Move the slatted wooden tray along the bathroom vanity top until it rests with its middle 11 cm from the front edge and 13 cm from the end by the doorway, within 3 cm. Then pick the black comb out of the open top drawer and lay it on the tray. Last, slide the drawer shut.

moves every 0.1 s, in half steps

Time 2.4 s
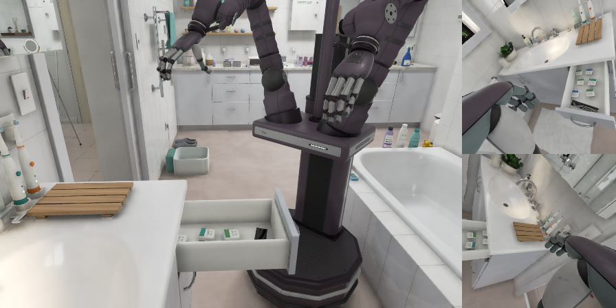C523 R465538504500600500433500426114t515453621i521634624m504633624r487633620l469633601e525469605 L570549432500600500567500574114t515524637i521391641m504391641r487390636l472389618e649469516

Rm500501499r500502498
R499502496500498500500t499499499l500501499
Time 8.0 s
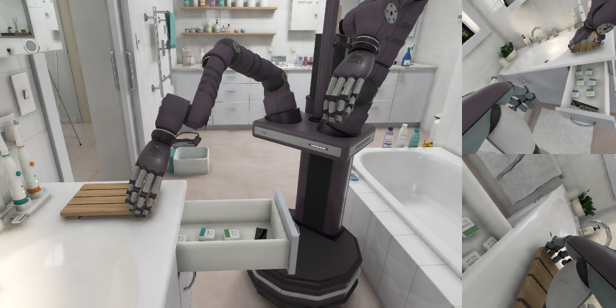C523 R446604421462592498506501400114t514466632i521623633m504623634r487617632l471613617e496519527 L570549432500600500567500574114t515524637i521391641m504391641r487390636l472389618e650469516

R596506508
R583504508
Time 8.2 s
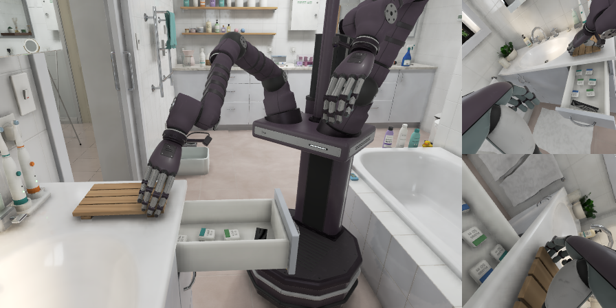C523 R453604421462592498506501400114t514467632i521623633m504623634r487617631l471613617e502514526 L570549432500600500567500574114t515524637i521391641m504391641r487390636l472389618e650469516

R565504507499502498500
R545504505t504505502i499484505
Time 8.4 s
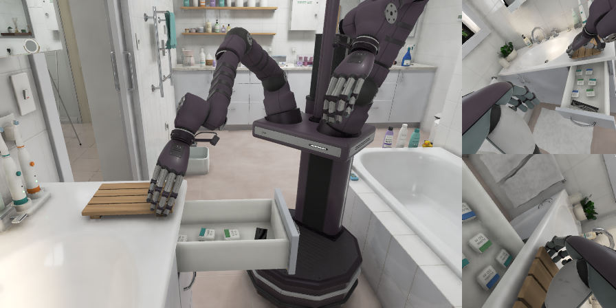C523 R458604421462592498506501400114t514467632i521623633m504623634r487617631l471613617e506510525 L570549432500600500567500574114t515524637i521391641m504391641r487390636l472389618e650469516

R528504503
R515504503
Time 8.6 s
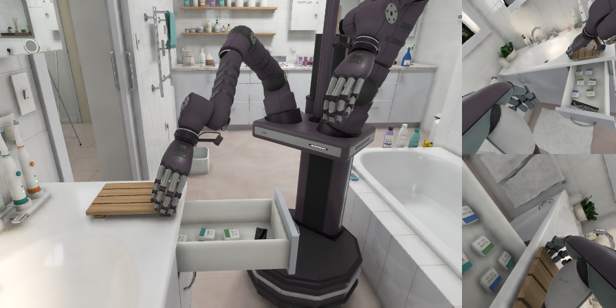C523 R460604421462592498506501400114t514467632i521623633m504623634r487617631l471613617e509509524 L570549432500600500567500574114t515524637i521391641m504391641r487390636l472389618e650469516

Ri499482506
hold
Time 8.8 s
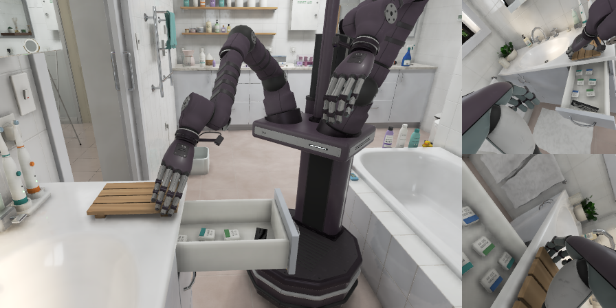C523 R460604421462592498506501400114t515466632i521624634m504623634r487617631l471613617e510508524 L570549432500600500567500574114t515524637i521391641m504391641r487390636l472389618e650469516

hold
R500498503500500500500
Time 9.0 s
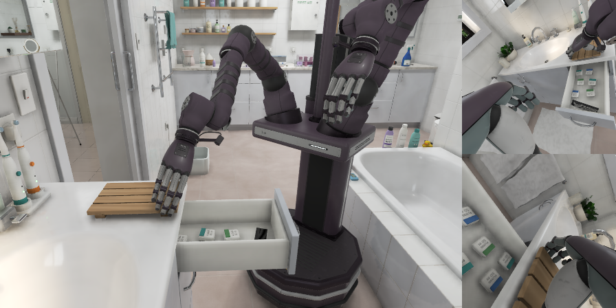C523 R460604422462592498506501400114t515466632i521623634m503623634r487617631l471613617e510508524 L570549432500600500567500574114t515524637i521391641m504391641r487390636l472389618e650469516

hold
hold
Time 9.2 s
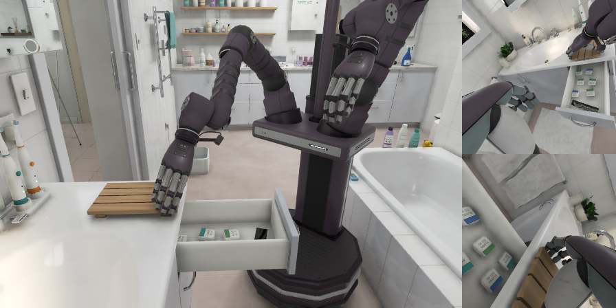C523 R460604422462592499506501400114t516466632i521623634m504623634r487617631l471613617e509508524 L570549432500600500567500574114t515524637i521391641m504391641r487390636l472389618e650469516

hold
Rt500504501i500483505
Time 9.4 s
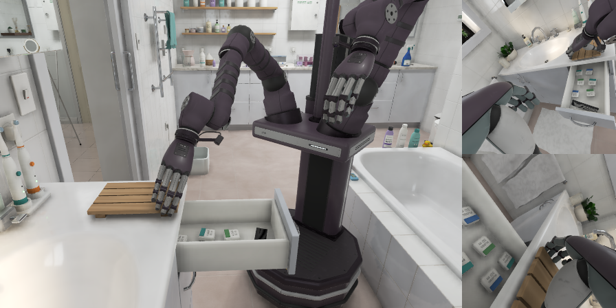C523 R460604422462592499507501400114t517466632i521623634m504623634r487617631l471613617e509508524 L570549432500600500567500574114t515524637i521391641m504391641r487390636l472389618e650469516

R500498503500500500500
hold
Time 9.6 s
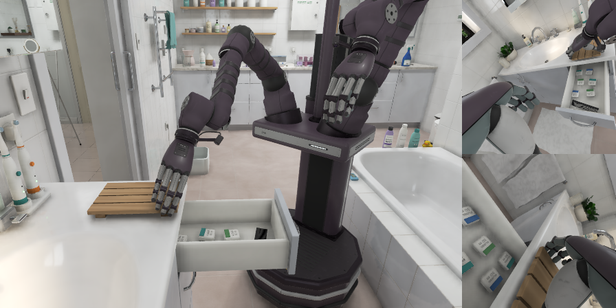C523 R460604422462592499507501400114t517467632i521624634m504623634r487617631l471613617e509508524 L570549432500600500567500574114t515524637i521391641m504391641r487390636l472389618e650469516

hold
Rt498503501r500498501
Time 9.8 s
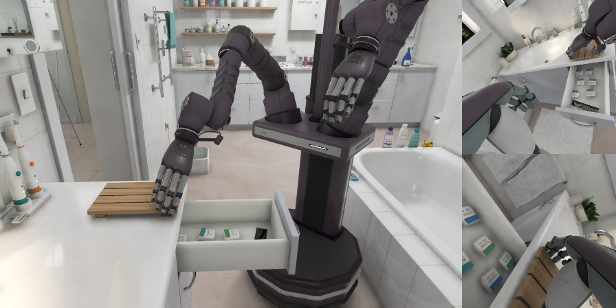C523 R460604422462592499507502400114t518467632i521624634m504623634r487617631l471613617e509509525 L570549432500600500567500574114t515524637i521391641m504391641r487390636l472389618e650469516

hold
hold
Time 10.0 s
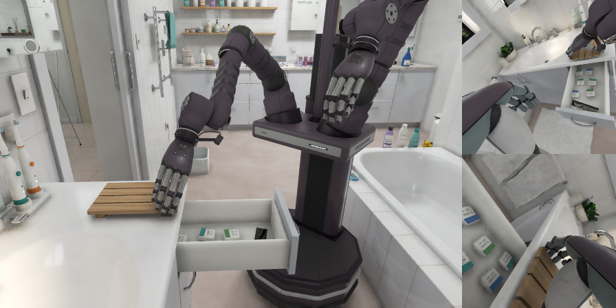C523 R460604422462592499507501400114t517467632i521624634m504623634r487616632l471613617e509508525 L570549432500600500567500574114t515524637i521391641m504391641r487390636l472389618e650469516

Rt496503501r501498501
hold
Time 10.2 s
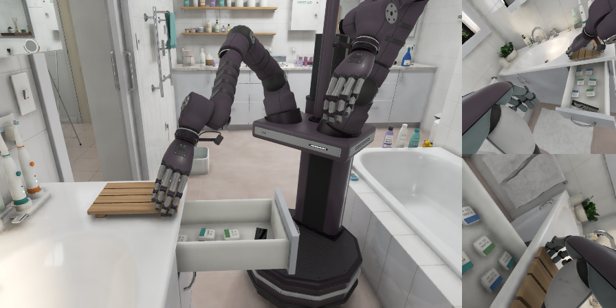C523 R460604422462592499507501400114t517467632i521623634m504623634r487616632l471613617e509508525 L570549432500600500567500574114t515524637i521391641m504391641r487390636l472389618e650469516

Rt496504502i500485505m500489502 L500500503t500497501i500503500m500504500r500503500l500503501
R503500503t498501501i500494502m500496501r500499500 L494506502500504500500t500489502i500512500m500512500r500512500l501510503
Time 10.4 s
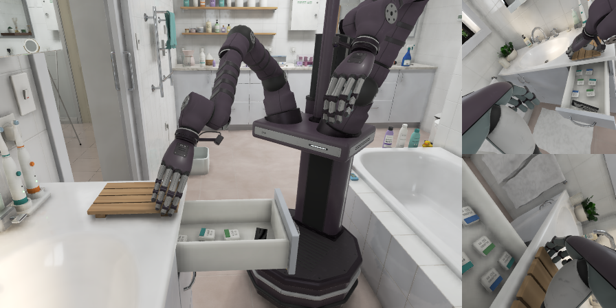C523 R460604422462592499507501400114t516466632i521623634m504623635r488616632l471613617e509508524 L570549432500600500567500574114t515523638i521393641m504393640r487392636l472391619e650469516

R504502502497502497500t501500499i500501499m500501499r500501499l500501500 L486514498500508500500i500512500m500512500r500512500l500511502
R506496501t501499499i500503498m500503498r500504498l500503498 L468532495500518500500t500485501i500512500m500512500r500512500l500514501
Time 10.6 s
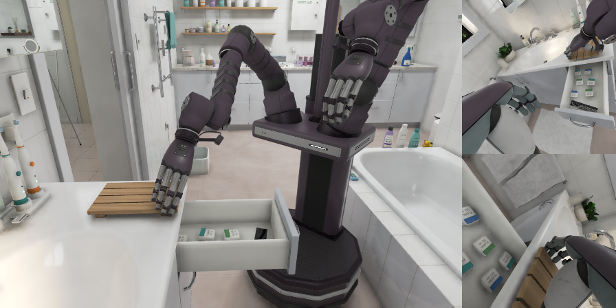C523 R460604422462592499506501400114t516465631i521625633m504624634r487617631l471614616e509508524 L569550432500600500569500572096t515514639i521402641m504402640r487401636l472400621e649469515

R506484501t502497497i500505496m500505496r500505497l499505497 L448550490500528500500t500487500i500512500m500512500r500512500l500511500
R504464502t500488491i500510490m500509490r500513490l498518485 L430570487500538500500t500488500i500512500m500512500r500512500l500511500
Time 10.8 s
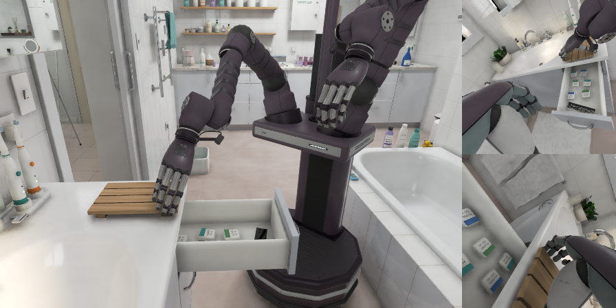C523 R461603421463593498506501400114t517463630i521627631m504627631r487620629l471615616e509508525 L565554431500600500574499567079t515504640i521410641m504410641r488409636l472408621e647469511

R500442503t500487488i500510489m500510489r500510492 L418584481500546500500t500489500i500512500m500512500r500512500l500511500
R494420518499504498500t499491491i500505493m500506493r500509493l498515487 L412592481500550500500t500488500i500512500m500512500r500512500l500511500
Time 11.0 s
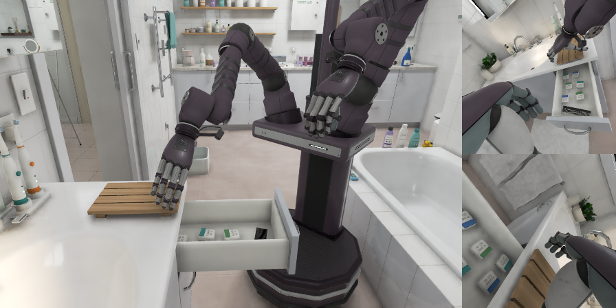C523 R461599421463593498506500400114t516453621i521635623m504634623r487629622l469631603e508507526 L558561429501600501582499557066t515498640i521417641m504417641r488416636l472415621e643469504

R484406541499506496500t499497497i500500499r500506495 L408594479500552500500t500489500i500512500m500512500r500512500l500511500
R471412575498510488500t499500500m500499501 L407594480498552501500t500499500i500501500m500500499r500505500l500504500
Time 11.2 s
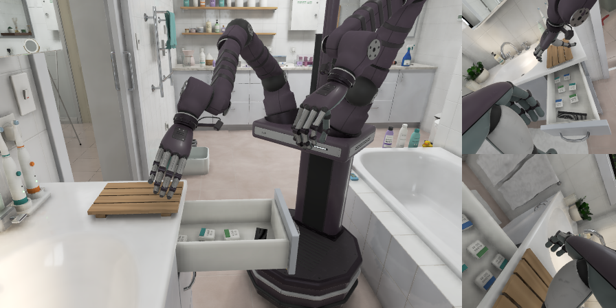C523 R460592424464593498504500400114t516452621i521634623m504635623r487632620l469634600e507503529 L551568427501600501589498545051t515491640i521425641m504425641r488424636l472422621e636470496

R460432607497512484500r500503498 L407594480498552501500t501489499i500505499m500502499r500504500l500503500
R450456630499516480500 L407596480498552501500t500502500i500503500m500503500r500502500l500502500
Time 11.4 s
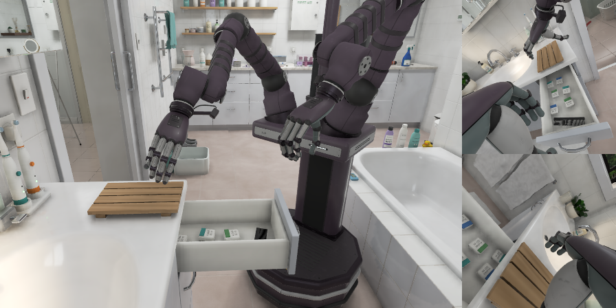C523 R457587432468595499501499400114t515452620i521634623m504634623r487634619l469634600e505498536 L544576426501600500595499532049t516488639i521425640m504423640r488425636l472423621e629472487

R446470641498518478500 L407596480500552500500t500499500m500504501
R444478645498518478500 L407598480500552500500i500501500m500500501
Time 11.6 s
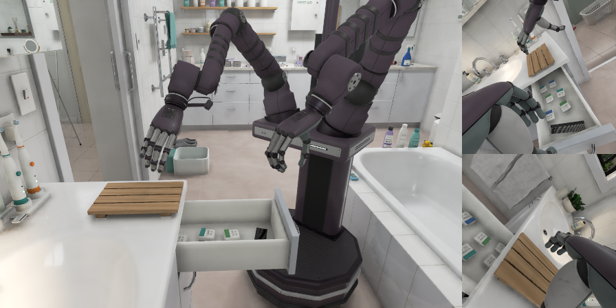C523 R453585443473596499496498400114t515452620i521634623m504634623r487634619l469634600e501493544 L537583424502600500598498519048t515490640i521428641m504426641r488426636l472424621e623477478

R443480646497518477500 L407600480500552500500t501485498i500508498m500503499
R444482648500518477500 L412602481498552501500t500498500i500502500m500501500
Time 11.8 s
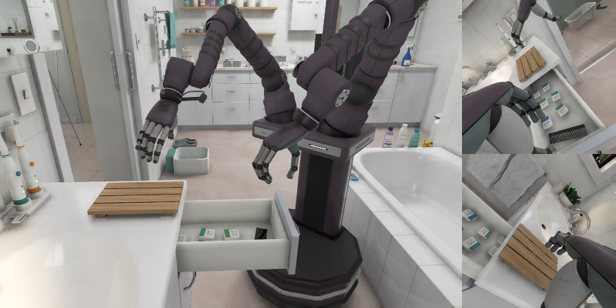C523 R448583453478598500491498400114t515452620i521634623m504634623r487634619l469634600e498490553 L530591422502600500600498505038t516483639i521432639m504427640r488426636l472424621e617483469

R444482648498518476500 L419606483500550503500t500490499i500506499m500505499
R444482648500520477500 L435616486500542503500t499507501i500495501m500500501
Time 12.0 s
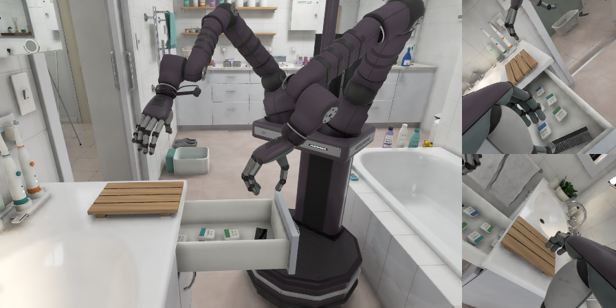C523 R444582465484599500486498401114t515452620i521634623m504634623r487634619l469634600e495488562 L524599421502600500600498492036t515482639i521433640m504429640r488426636l472424621e612491461

R444480648498520476500 L452626488501530502500
R446480641498518478500 L471636493500518500500
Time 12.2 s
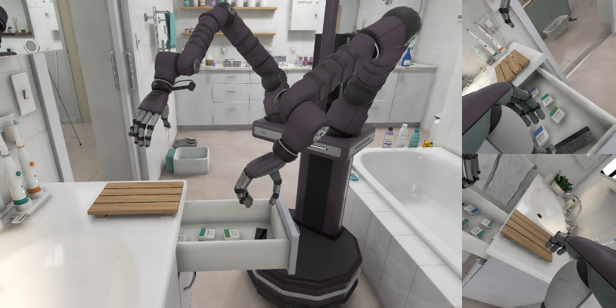C523 R440581476490599500481498402114t515452620i521634623m504634623r487634619l469634600e493487571 L520609419502600500599498483044t515487640i521428640m504428641r488426636l472424621e608499455

R450482633498516478500 L489640496m500499500
R458486608499512483500 L502632499
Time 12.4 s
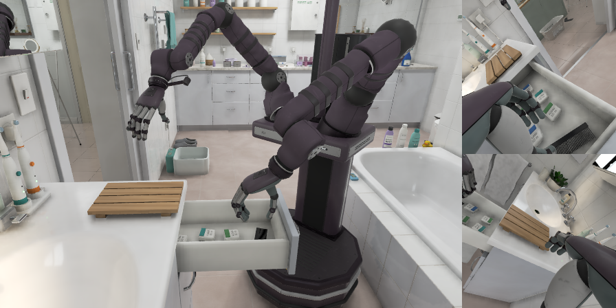C523 R436580486495600500477499403114t515452620i521634623m504634623r487634619l469634600e492486579 L519620419503600500598497481045t515488640i521428640m504428641r488426636l472424621e605506450

R470490581500510487500 L508618501
R482492548501506492500 L510590502
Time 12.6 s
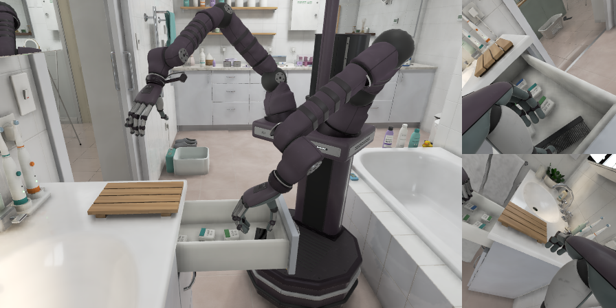C523 R434579492498600500474499403114t515452620i521634623m504634623r487634619l469634600e491486584 L519629419503600500598498481045t515488640i521428640m504427641r488427636l472424621e603512447

L510568502
L508542501
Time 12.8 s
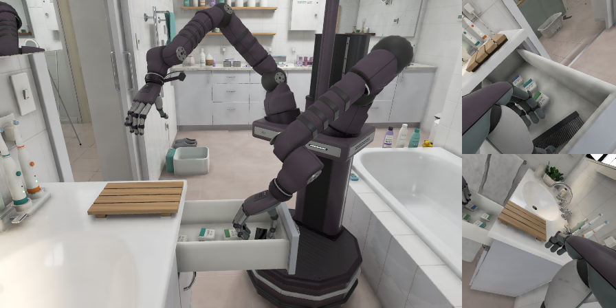C523 R434579493499600500474500404114t515452620i521634623m504634623r487634619l469634600e491486585 L520633419502600500598498481045t515488640i521428640m504427641r488427636l472424621e602516446

hold
hold
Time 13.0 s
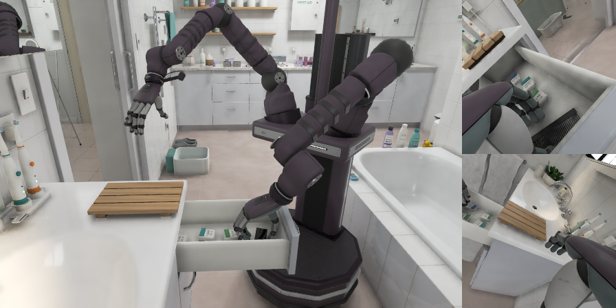C523 R433579493500600500473500404114t515452620i521634623m504634623r487634619l469634600e491486585 L520636419502600500598498481045t515488640i521428640m504427641r488427636l472424621e602517445

hold
hold
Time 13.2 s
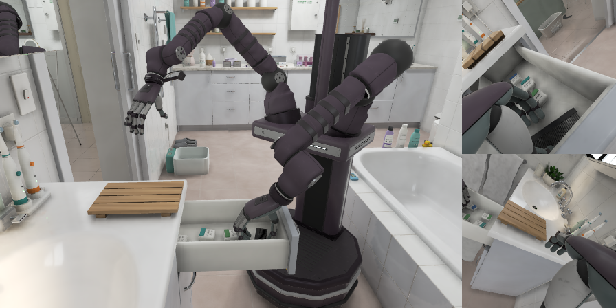C523 R433579494500600500473500404114t515452620i521634623m504634623r487634619l469634600e491486585 L520636419502600500598498481045t515488640i521428640m504427641r488427636l472424621e602518445

hold
hold
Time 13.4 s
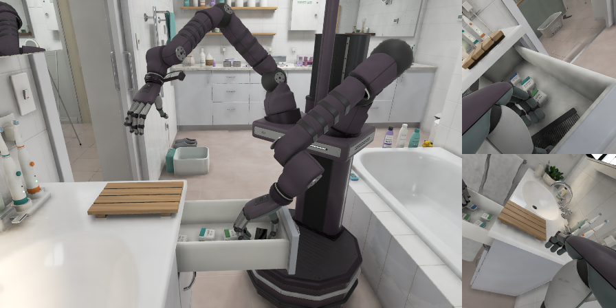C523 R433579493500600500473500404114t515452620i521634623m504634623r487634619l469634600e491486585 L520636419502600500598498481045t515488640i521428640m504427641r488427636l472424621e602518445

L503496503
hold
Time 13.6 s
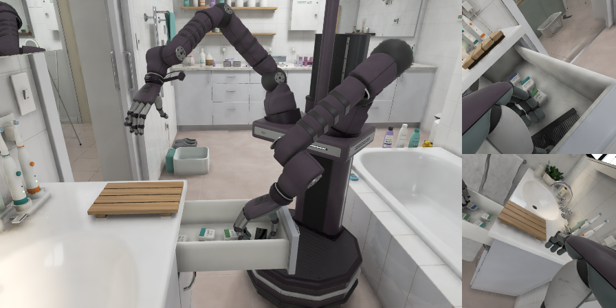C523 R433579493500600500473500404114t515452620i521634623m504634623r487634619l469634600e491486585 L520636419502600500598498481045t515488640i521428640m504427641r488427636l472424621e602518445

hold
hold
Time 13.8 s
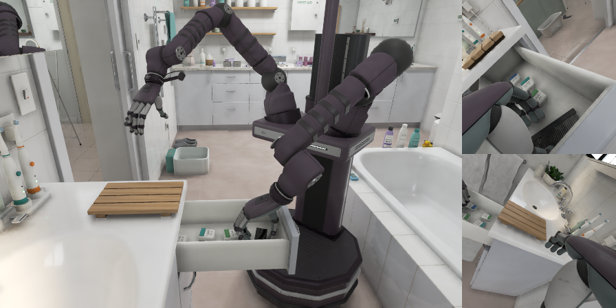C523 R433579493500600500473500404114t515452620i521634623m504634623r487634619l469634600e491486585 L520636419502600500598498481045t515488640i521428640m504427641r488427636l472424621e602517445

hold
L501502502498502501500
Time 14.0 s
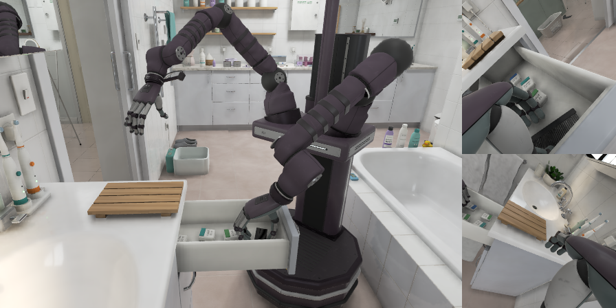C523 R433579493500600500473500404114t515452620i521634623m504634623r487634619l469634600e491486585 L520636419502600500598498481045t515488640i521428640m504427641r488427636l472424621e602517445

L501506502
L502510499
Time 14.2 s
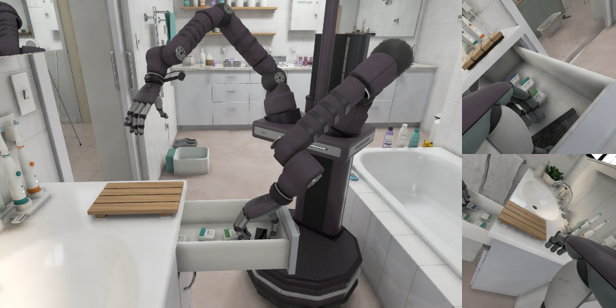C523 R433579493500600500473500404114t515452620i521634623m504634623r487634619l469634600e491486585 L520636419502600499598498480045t515488640i521428640m504427641r488427636l472424621e602517445

L502512499501502502500
L502514499t501501499
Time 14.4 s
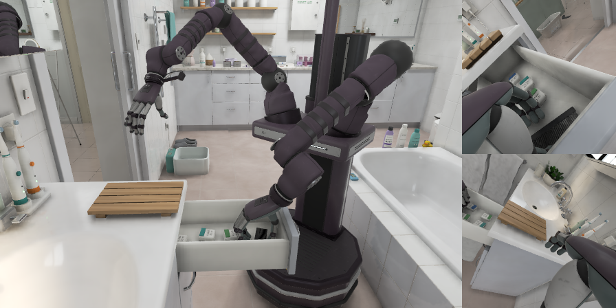C523 R433579493500600500473500404114t515452620i521634623m504634623r487634619l469634600e491486585 L520637419502600500598498480045t515488640i521428640m504427641r488427636l472424621e602518445

R503498500 L501514502
L501514502
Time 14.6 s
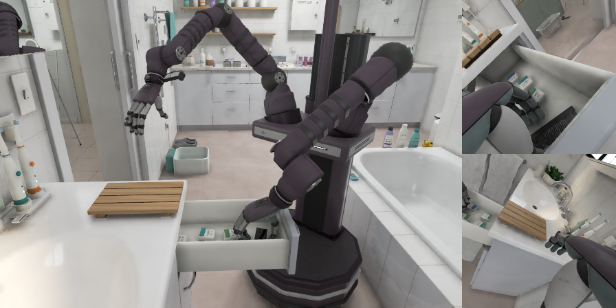C523 R433579493500600500473500404114t515452620i521634623m504634623r487634619l469634600e491486585 L520639419502600500598498480045t515488639i521428640m504427641r488427636l472424621e602520444

L503514500
R501498502 L503498500500500500500i500501500m500501500
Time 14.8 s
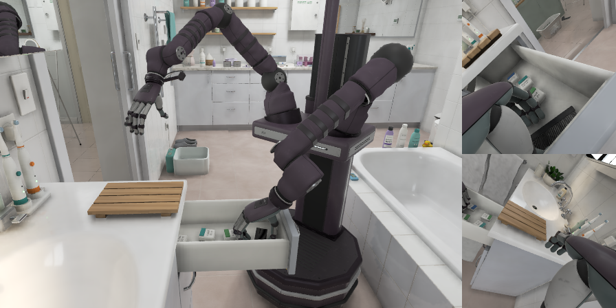C523 R434579493500600500473500404114t515452620i521634623m504634623r487634619l469634600e491486585 L520639419501600500598499479045t516489639i521428640m504428640r488427636l472424621e602520444

Lt500494500i500504500m500502500
Lt500488499i500507499m500504499
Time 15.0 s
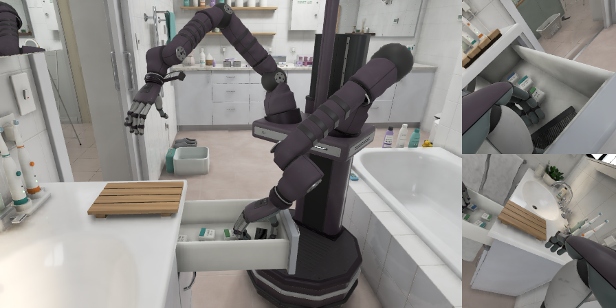C523 R433579493500600500473500404114t515452620i521634623m504634623r487634619l469634600e491486585 L520639419502600500598498480041t516486639i521430640m504429640r488427636l472424621e602520444

Lt500487499i500508499
Lt500488499
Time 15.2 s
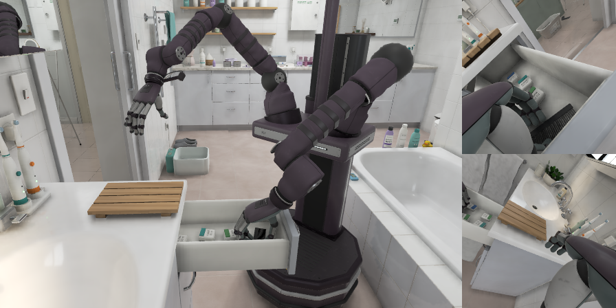C523 R433579493500600500473500404114t515452620i521634623m504634623r487634619l469634600e491486585 L520639419502600500598498480029t516477638i521435639m504432639r488427636l472424621e602520444

Lt500494499i500501500
Lt500500501i500503500m500505500r500513500l500513500
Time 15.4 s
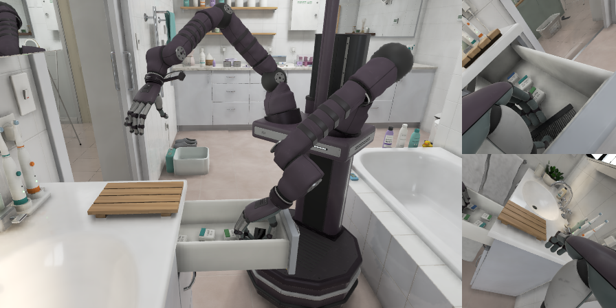C523 R433579493500600500473500404114t515452620i521634623m504634623r487634619l469634600e491486585 L520638419502600500598498480024t516473638i521436639m504432639r488427636l472425621e602520444

Lt500503501r500514500
L501498502t500502500i500504500m500505500r500512500l500511499
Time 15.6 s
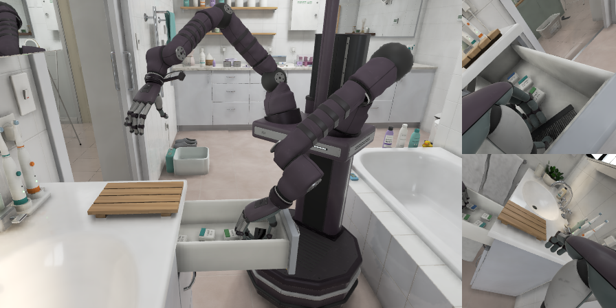C523 R433579493500600500473500404114t515452620i521634623m504634623r487634619l469634600e491486585 L520638419502600500598498480023t516475638i521438639m504436639r487439636l472436621e602520444

Lt500498500i500504500m500504500r500506500l500505499
Lt500496500i500504500l500503500
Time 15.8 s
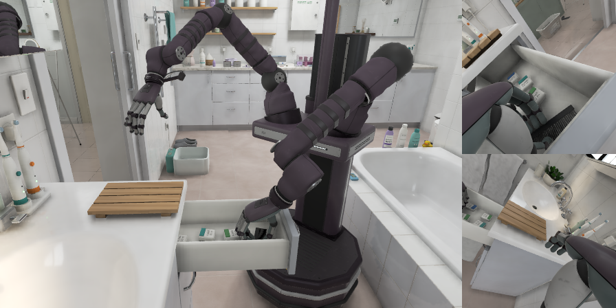C523 R433579493500600500473500404114t515452620i521634623m504634623r487634619l469634600e491486585 L520638419502600500598498479022t515475638i521439640m504438639r487442636l472438620e602520444

Lm500503500
Lt500495499
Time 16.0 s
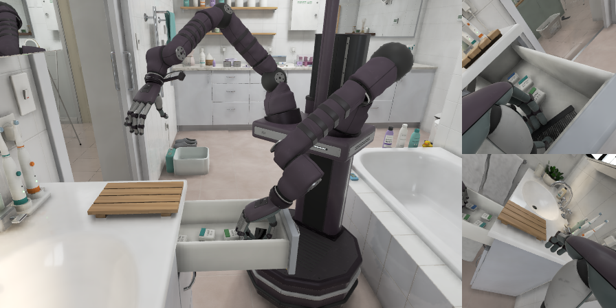C523 R433579493500600500473500404114t515452620i521634623m504634623r487634619l469634600e491486585 L520638419502600500598498480021t515475639i521440640m504438640r487442636l472440621e602520444

hold
hold
